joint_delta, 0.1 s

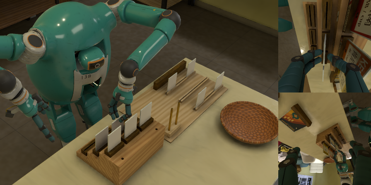R joints 71 119 -56 111 136 -69 -144, 379 -391 1094, 22 42 -88, -89 45 -1, 126, tips 0 -75 146, 12 74 147, -12 74 147. L joints 114 32 -92 96 -74 61 89, 409 -84 949, -1 -21 -98, 100 9 -3, 13, tips 0 16 145, 12 -15 147, -12 -15 146. Torso joints 467. Base. Camera 1231 -852 2025, -52 56 -64, 70 71 5

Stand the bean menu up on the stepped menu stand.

R500499501501499500502500t500500500i500500500m500500500 L511545511541513513498501t500499500i500499500m500500500
